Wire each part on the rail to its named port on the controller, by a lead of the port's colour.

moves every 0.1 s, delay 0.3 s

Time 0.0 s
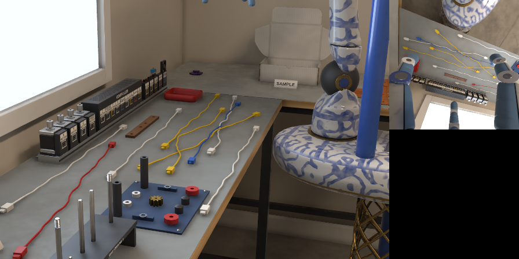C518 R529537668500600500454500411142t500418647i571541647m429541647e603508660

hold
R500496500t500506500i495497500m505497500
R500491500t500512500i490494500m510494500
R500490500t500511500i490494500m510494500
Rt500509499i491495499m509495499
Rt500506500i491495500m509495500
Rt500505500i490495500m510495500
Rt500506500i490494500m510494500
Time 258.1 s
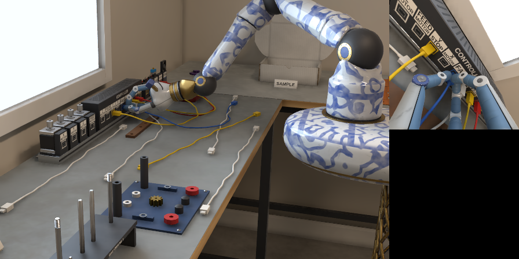C518 R452620676408533521509465593004t500486645i503500640m491510644e559536671

R492504503
R492501503
R492499503
R492501503
R492503503
R492502503
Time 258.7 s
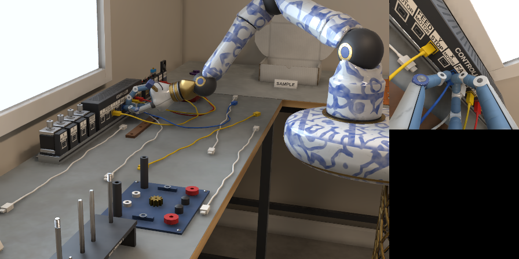C518 R451620676408533522509465593004t500485645i503500640m491510644e559536671

R493500502500499499500
R495499502499499494500
R497499501497499489500
R499499501496499485500
R500499501496499484500
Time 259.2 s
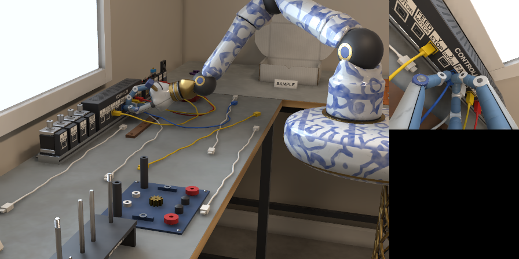C518 R451620676409536521508465593005t500485645i503500640m491510644e559534670

R501499500497499489500
hold
Rt500512495i494498497m512487492
Rt500514494i492497496m514486491
hold
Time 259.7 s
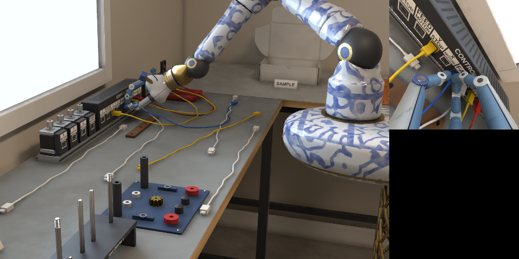C518 R451620676417553518501470595005t500485645i504501641m492511644e558525665

hold
R500503500502500506500
R499505501504500512500
R497506501504500515500t500514493i491496494m515485489
R496506501504500515500
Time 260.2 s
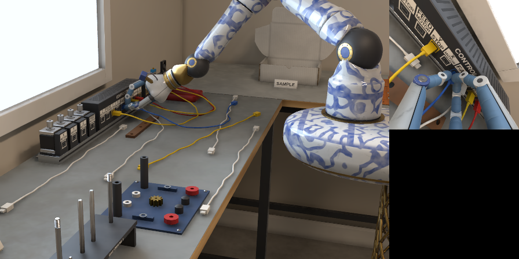C518 R452619676417553518501470595005t500486646i504501641m492511645e558525665

R493503502502500510500
R491500503
R491501503
R491504503
R491502503
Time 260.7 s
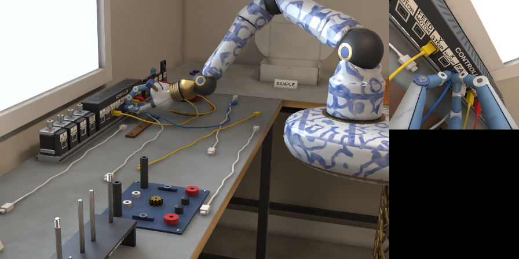C518 R452620676408533521509465593004t500486646i503500641m493511645e560536672

R491500503
hold
hold
R491501503501499501500
hold
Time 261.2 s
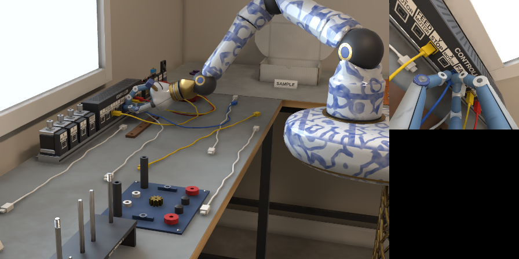C518 R452620676408533522509465593004t500486646i503500641m493511645e560536671

hold
R494500502499499495500
R497499501497499489500
R500498500496499485500
R501498500496499484500
R501499500497499489500
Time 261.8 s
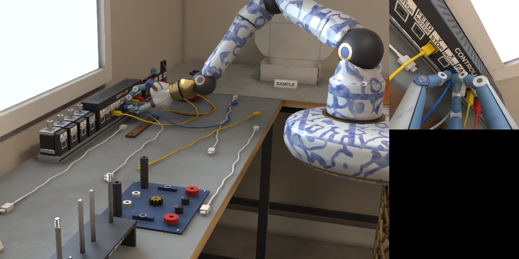C518 R452620676409536522508465593004t500486646i503500641m492511645e559535671

Rt500510495i496499498m509488493
R502501499t500511494i494498497m510487492
Rt500513494i492497496m512486491
Rt500515493i490496494m514485489
hold
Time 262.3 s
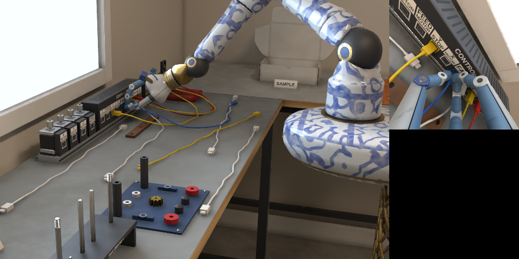C518 R452620676418554518501470595005t500486646i504501641m493511645e558525665

Rt500511494i493497495m511489492
R501500500t500503498i498499499m504496498
R500500500t500499500i501500500m499500500
Rt500498500
Rt500498500i502501500m498500500
R501499500t500498500i503502501m497501500
R502499500t500495499i507504501m494502500
R503499499t500496500i509506503m491500501
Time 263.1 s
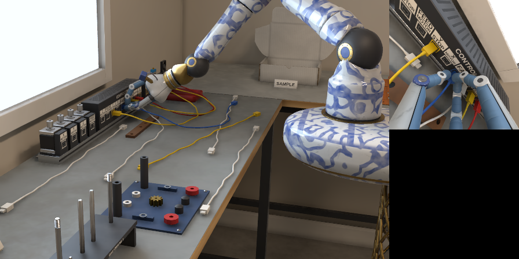C518 R452620676418554518501470595008t500484647i505501642m492513646e558525664

R505497499i509506503m490499501
R509494498i507505503m490498501
R513490497500501500500m492498501
R517487497500503500500i503502502m498499501
R521487498500506501500m502500500
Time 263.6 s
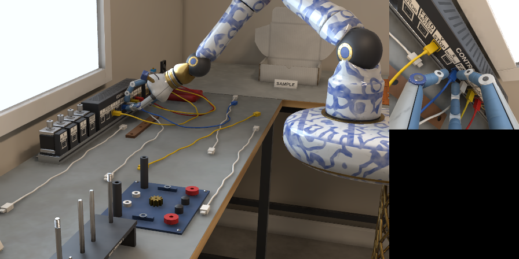C518 R453619676418554518501470595023t500479647i514507645m483512646e559524665

R525491500501511502500i501501501m504500500
R528494502502515502500
R529496503502518502500
R531497504503519502500
R531498504503520501500
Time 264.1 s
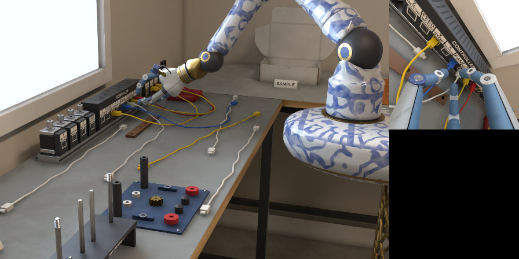C518 R464613675419552528512469594027t500479647i518510647m481511647e562515661

R531498504503520501500
R530498504503520501500
R530498504503520500500
R530499504502520499500
R530499504502520499500
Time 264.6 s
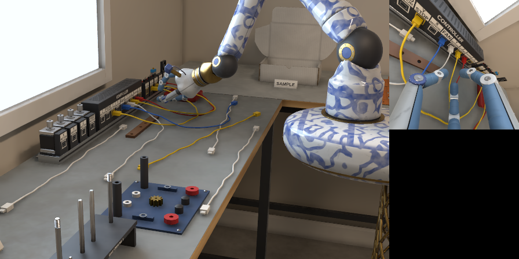C518 R480612678432548555543466584026t500479647i518510647m482511647e560509653

R530500504501521499500
R529501504501521498500
R529501504501520498500
R529500505500520498500e496502498
R529500505500520498500
